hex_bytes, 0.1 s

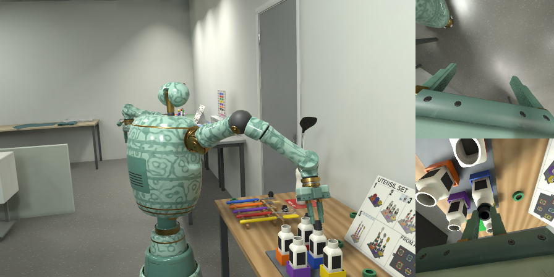R 367 528 1285, 7 94 -33, 98 0 18, 23. L -530 405 2457, 0 100 0, -65 0 76, 110. Base. Camera 1502, -1 16 99, 100 5 0

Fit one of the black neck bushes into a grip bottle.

7EE80B80281B89B80CE25800800800800800800000800800800
